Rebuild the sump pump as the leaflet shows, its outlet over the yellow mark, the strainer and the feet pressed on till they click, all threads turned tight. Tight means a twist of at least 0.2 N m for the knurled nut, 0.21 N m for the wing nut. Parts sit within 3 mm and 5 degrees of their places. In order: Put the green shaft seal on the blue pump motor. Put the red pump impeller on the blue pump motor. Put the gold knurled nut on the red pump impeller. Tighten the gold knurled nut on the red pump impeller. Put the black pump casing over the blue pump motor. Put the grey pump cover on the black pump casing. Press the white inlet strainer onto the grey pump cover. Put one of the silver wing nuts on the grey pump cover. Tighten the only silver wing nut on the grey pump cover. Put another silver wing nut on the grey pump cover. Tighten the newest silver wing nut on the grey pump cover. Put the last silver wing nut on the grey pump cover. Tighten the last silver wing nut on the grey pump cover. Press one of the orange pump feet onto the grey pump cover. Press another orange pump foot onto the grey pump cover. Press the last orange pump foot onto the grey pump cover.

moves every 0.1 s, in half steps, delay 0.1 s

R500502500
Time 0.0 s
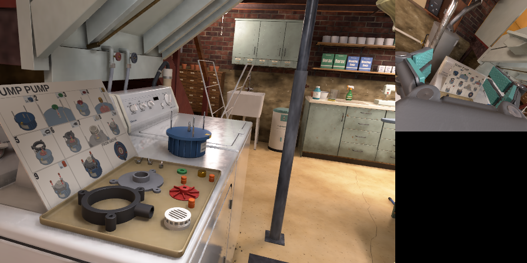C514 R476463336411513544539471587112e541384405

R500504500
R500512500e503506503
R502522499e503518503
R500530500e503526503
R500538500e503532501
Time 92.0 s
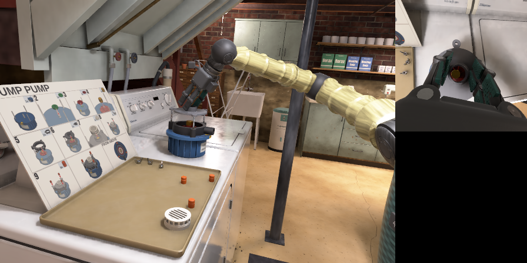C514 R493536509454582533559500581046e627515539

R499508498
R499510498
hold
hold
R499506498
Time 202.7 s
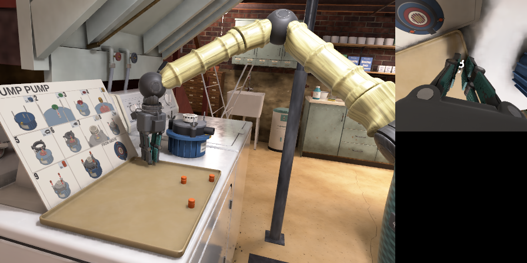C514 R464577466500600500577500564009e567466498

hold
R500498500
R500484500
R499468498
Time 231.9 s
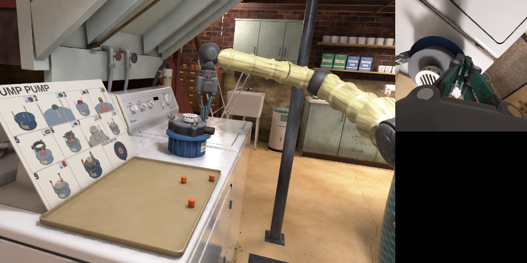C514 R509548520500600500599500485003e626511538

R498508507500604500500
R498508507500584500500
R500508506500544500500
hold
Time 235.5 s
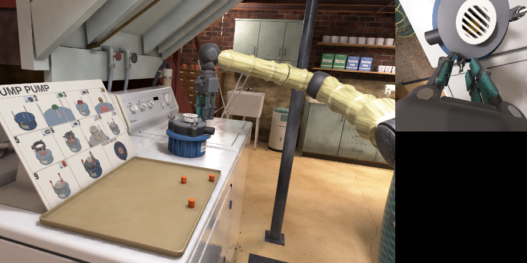C514 R509548521500600500432500574013e627513538

R502500499500504500500
R503500501500536500500
R503502501500576500500
R503504501499598498500
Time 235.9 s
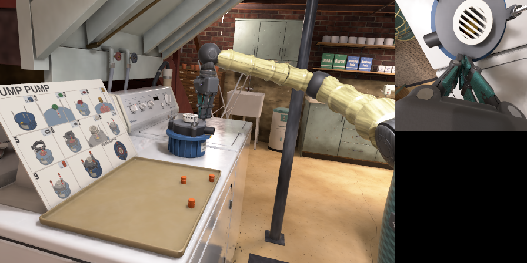C514 R509548521499600500441500581003e627513538

R503504501499602498500
R503504501499604498500
R503504501499604498500
R503504501501604497500e500500500
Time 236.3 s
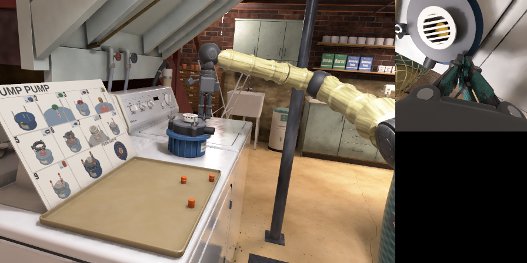C514 R509548521499600499512501599003e627512538

R503504501501604497500
R503504501499604498500
R503504501499604498500
R503504503499602498500
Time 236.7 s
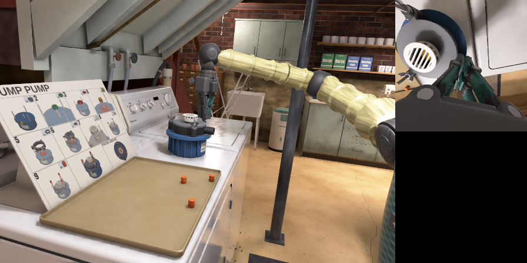C514 R509548521499600500584501554003e627512538

R501504504499604498500
R501504504497604499500
R501506504497604499500
R499506504500604500500
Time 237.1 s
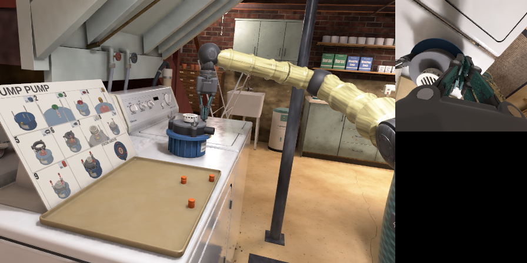C514 R509548521499600500599501489003e627511538

R499506504500602500500
R498506505500574500500
R499506504500532500500
R500506506500508500500
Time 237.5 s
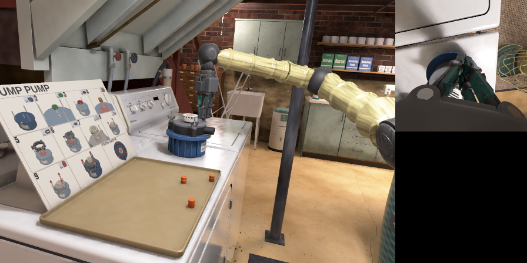C514 R509548521500600500568500427003e627509538

hold
R499506504500500500533
hold
R499508504
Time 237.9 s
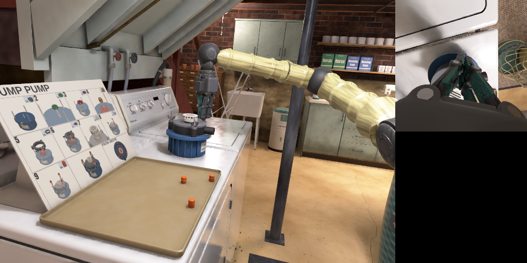C514 R509548521500600500568500426006e627509538

hold
hold
R501498496501470502500
R502498495501428502500
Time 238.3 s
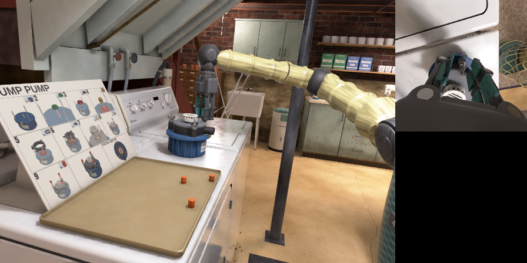C514 R509549522500600500568500426039e627510538

R502500495502404499500
R503500497502398499500
R501500497500398500500
R501500497500398500500
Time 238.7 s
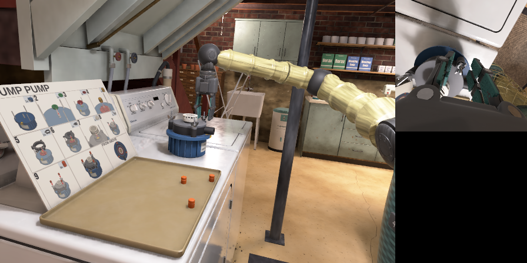C514 R509549521500600500600500492039e627511538

R501500497500400500500
R501502497500400500500
R499502498500398500500
R499500498500398500500
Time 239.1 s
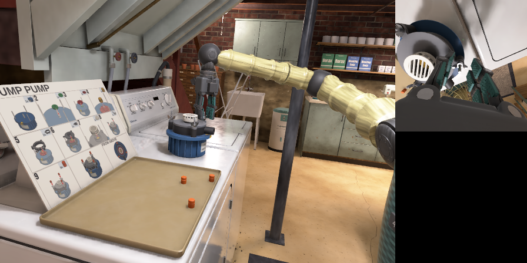C514 R509549521500600500583500556039e627512538

R501500497501398502500
R501500497501398502500
R500500500500398500500
R499500498502398499500
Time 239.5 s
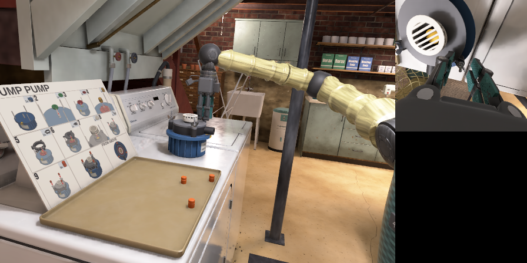C514 R509548521499600500509500600039e627513538

R501502496502398499500
R501500497500398500500
R499500498500426500500
R499502498500468500500
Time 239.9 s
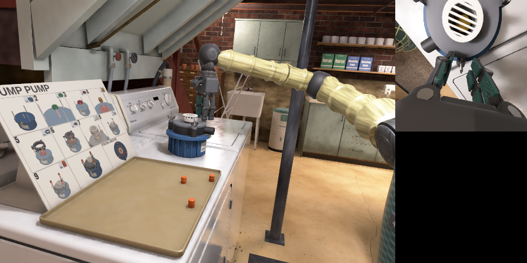C514 R509548521500600500444500583039e627513538

hold
R502500499500500500500
R501500497500500500461
hold
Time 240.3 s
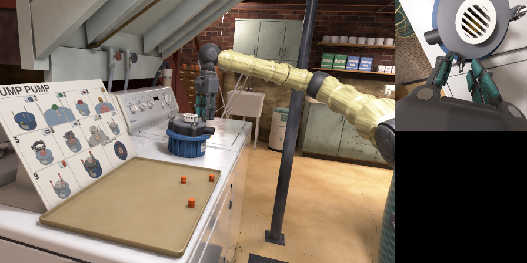C514 R509549521500600500433500574039e627513538

hold
hold
R502502499
R502504499500528500500
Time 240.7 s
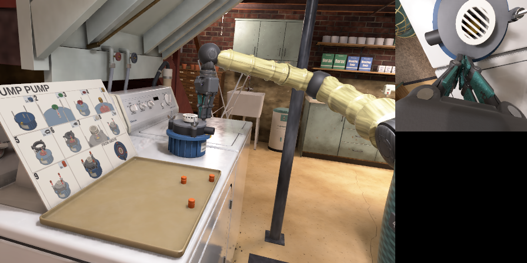C514 R509548521500600500433500574003e626513538

R502504499500570500500
R502504499500594500500
R500504500500602500500e498502501
R501504502500604500500
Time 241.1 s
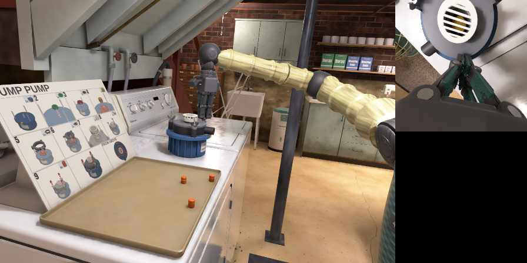C514 R509548521500600500470500595003e627513538

R501504502500604500500
R501504502500604500500
R501504502500604500500
R501504504499604498500
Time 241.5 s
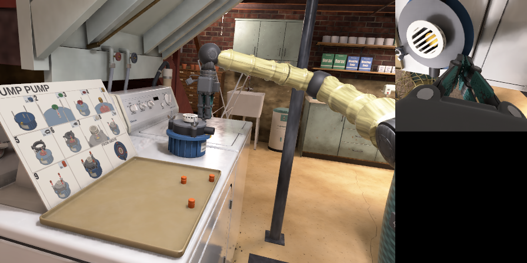C514 R509548520499600500546500589003e627513538

R501504504499604498500
R501504504499604498500
R501506504499604498500
R500506506499604498500
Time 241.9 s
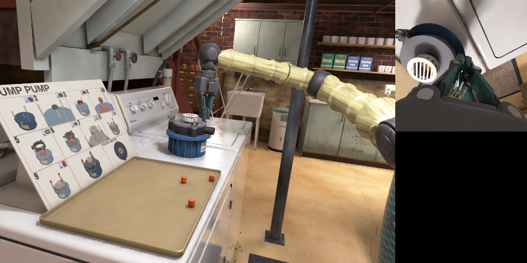C514 R509548520499600500595501531003e627512538

R500506506497604499500
R501508508498604501500
R501508508498604501500
R501508510500580500500
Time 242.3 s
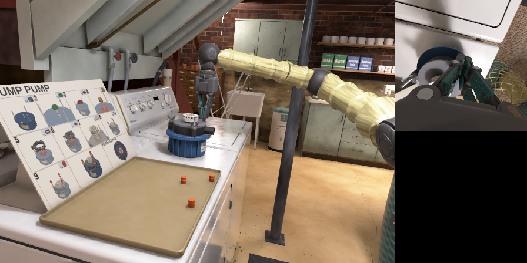C514 R509548520500600500585501447003e627510538

R501508508500540500500
hold
hold
R501508510500500500533
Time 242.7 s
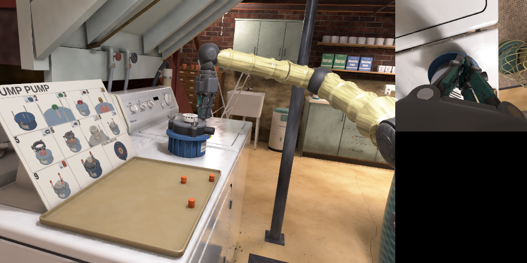C514 R509548520500600500568500426003e627509538

hold
R502510506
hold
R501498496500494500500
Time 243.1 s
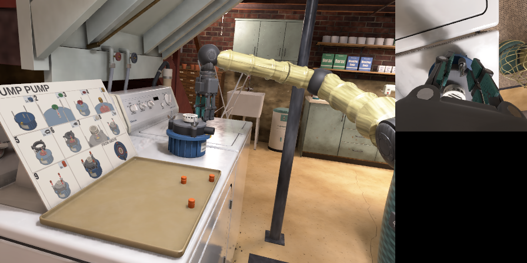C514 R509549522500600500567500426039e627510538

R499496492500458500500
R501496491503418501500
R501498491503400501500
R502498493500398500500
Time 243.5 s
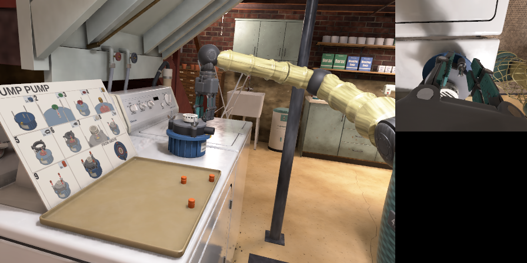C514 R509549522500600500587500451039e627510538

R501498496500400500500
R501500497500398500500
R502502499500398500500
R501504502500398500500
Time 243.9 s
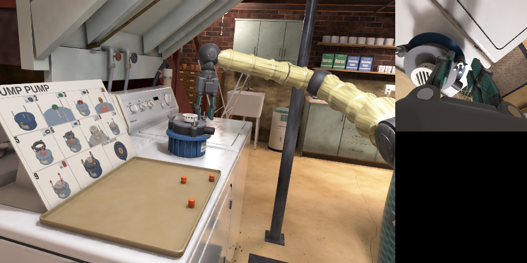C514 R509548521500600500596500527039e627511538

R501504504500398500500
R500502500500398500500
R499500496501398502500
R501498496501398502500
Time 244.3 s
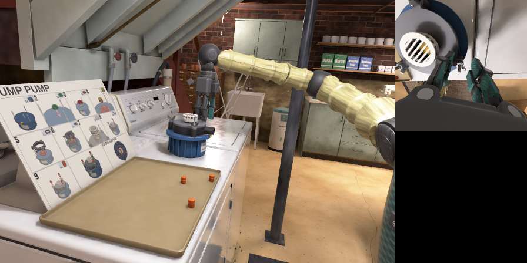C514 R509549521500600500541500591039e627512538

R501500496500398500500
R501500496502398499500
R499500498502398499500
R499500498500404500500
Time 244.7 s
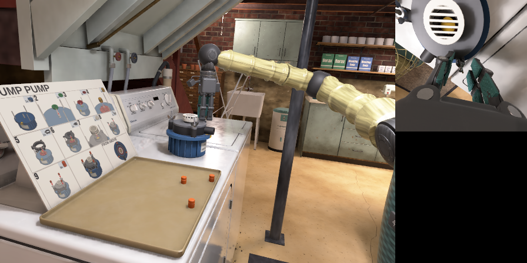C514 R509549521500600500464500593039e627513538

R501502497500438500500
R502502499500478500500
R501502502
hold
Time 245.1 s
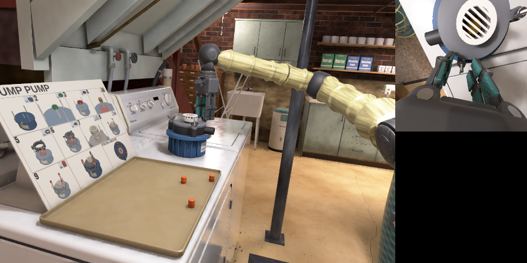C514 R509549521500600500432500574039e627513539

R499500498500500500461
hold
R501500496
hold
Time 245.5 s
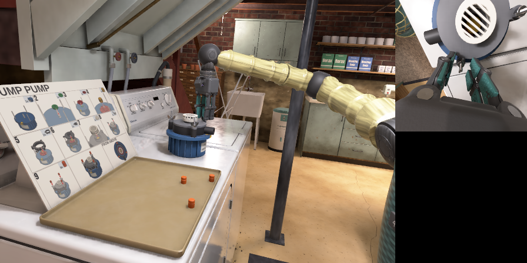C514 R509549521500600500432500574025e627513538

hold
hold
R503502501500506500500
R503504501500540500500
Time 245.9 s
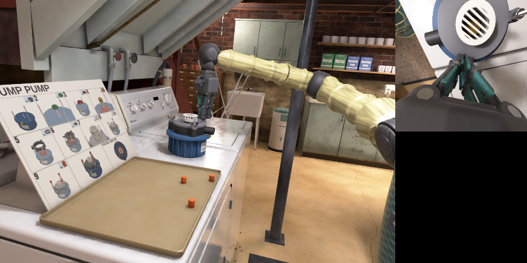C514 R509548521500600500432500574003e626513538

R503504501500580500500e498506501
R503504501499598498500
R503504501499602498500
R503504501500604500500
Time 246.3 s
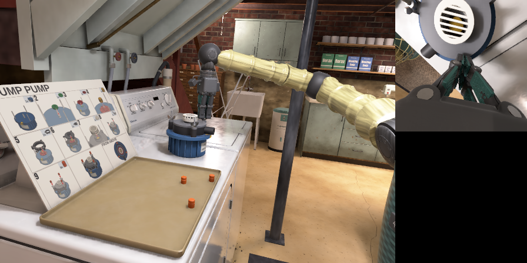C514 R509548521499600499485501599003e627514539

R503504501502604499500
R503504501499604498500
R503504501499604498500
R503504501499604498500
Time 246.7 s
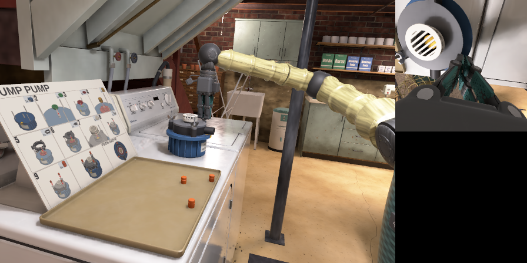C514 R509548521499600500551501586003e627513538

R503504501499604498500
R503504503499604498500
R501506504499604498500
R501506504497602499500
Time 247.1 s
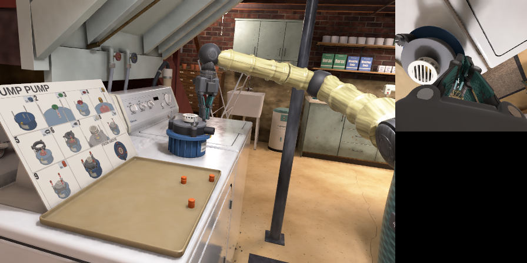C514 R509548521499600500599501516003e627512538

R501506504497604499500
R500508506497604499500
R500508506500600500500
R500508506500568500500
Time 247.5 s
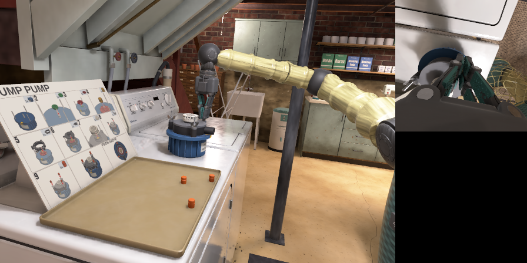C514 R509548521500600500582500442003e627510538

R500508506500528500500
hold
hold
R500508506500502500533
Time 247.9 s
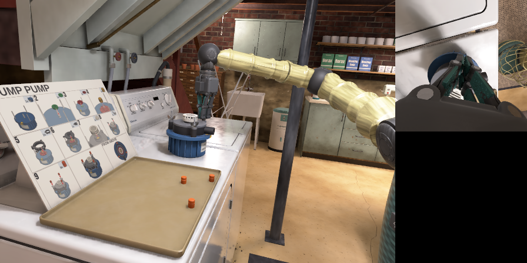C514 R509548521500600500568500427003e627510538

hold
hold
hold
hold
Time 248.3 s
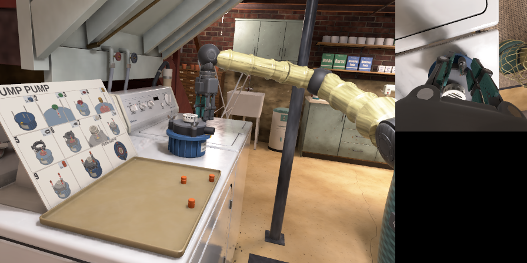C514 R509549522500600500567500426039e627510538

hold
R501498496500484500500
R501498496500444500500
R502500495501410502500
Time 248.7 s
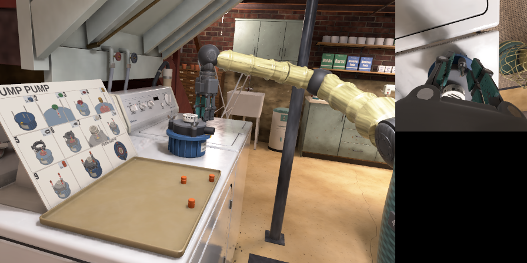C514 R509549522500600500571500429039e627510538

R502500495501400502500
R501500497502400499500
R499500498502398499500
R499500498500398500500
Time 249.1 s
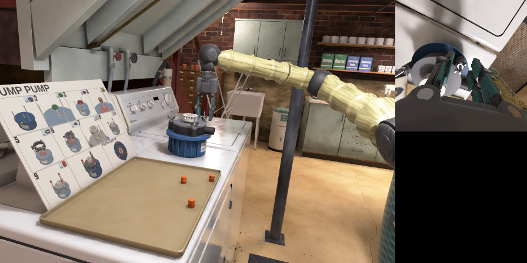C514 R509549521500600500600500504039e627511538

R502502499500398500500
R501502497500398500500
R501500496500398500500
R501500497500398500500
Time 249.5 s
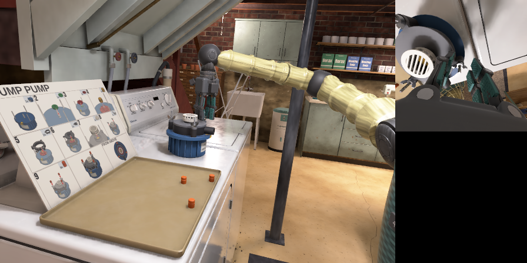C514 R509549521500600500575500566039e627512538

R501500497500400500500
R499500498500400500500
R499500498501398502500
R499502498501398502500
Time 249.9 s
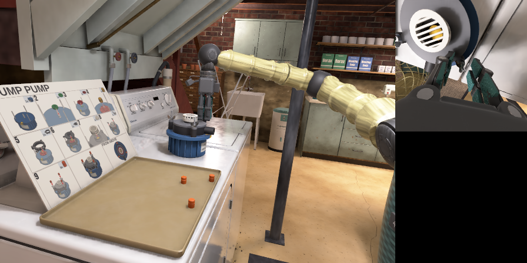C514 R509549521500600500498500600039e627513538

R502502499500398500500
R499500498502412499500
R499500498502450499500
R501500497500484500500
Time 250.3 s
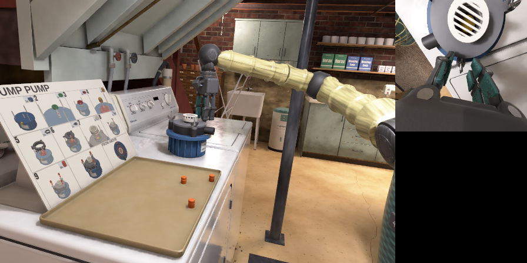C514 R509549521500600500438500578039e627513538

hold
hold
R499502498500500500461
hold
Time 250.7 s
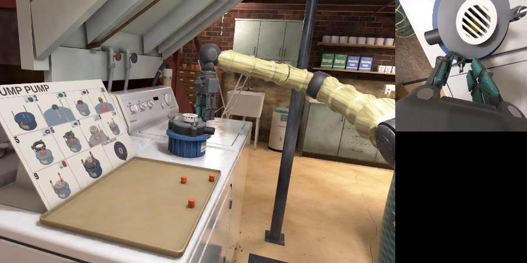C514 R509549521500600500432500574039e627513539

hold
hold
R502500499500514500500
R502500499500554500500
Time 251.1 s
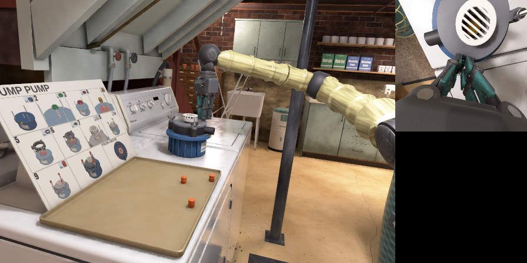C514 R509549521499600500433500574010e627513538

R502500499500588500500e496500499
R502500499499602498500
R503500501499604498500
R503500501500604500500
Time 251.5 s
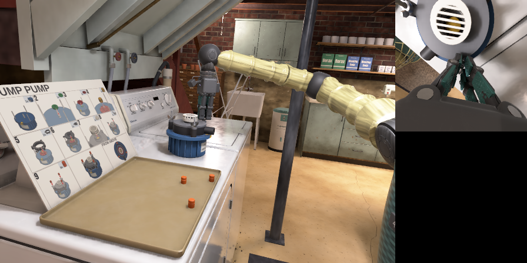C514 R509549521500600499482500598010e627514539

R503500501502604499500
R503500501501604497500
R503500501499604498500
R503500501500604500500
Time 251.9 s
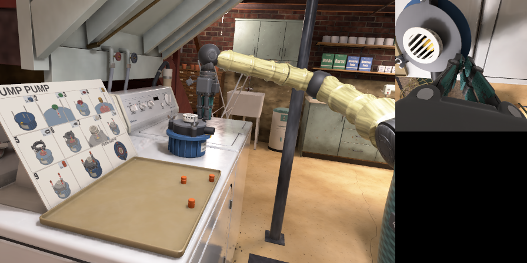C514 R509549521500600500564500577009e627512538

R503500501500604500500
R503500501500604500500
R501502504499606498500
R501502504499598498500
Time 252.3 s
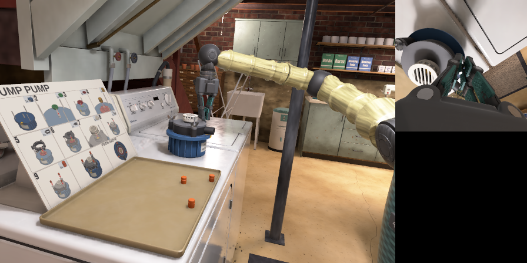C514 R509549521499600500600501509008e627511538

R501502504502562499500
R501502504502524499500
hold
hold
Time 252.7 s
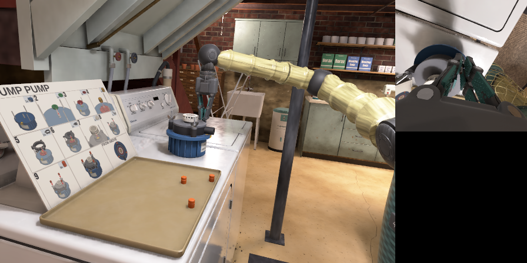C514 R509549521499600500597500474008e627511538

R501502504502504499531
hold
hold
hold
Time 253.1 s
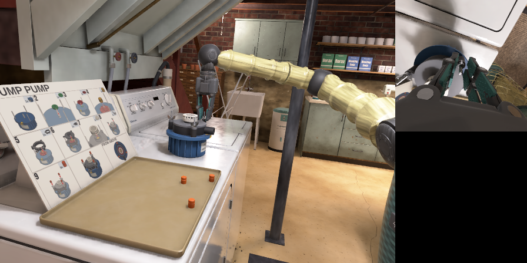C514 R509549521500600500596500473034e627511538

R499500498500502500500
hold
R501486496
R501464496
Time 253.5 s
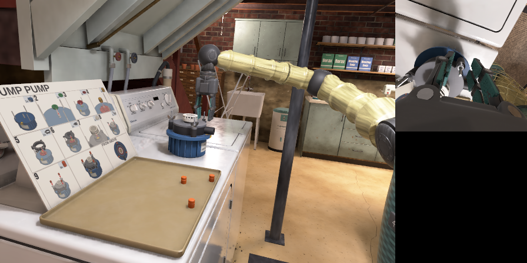C514 R509549522500600500596500472040e627511538

R497446486501494502500e494482496
R495440468504484505500e490488497
R489454438505472509493e489492498
R483478409507456514500
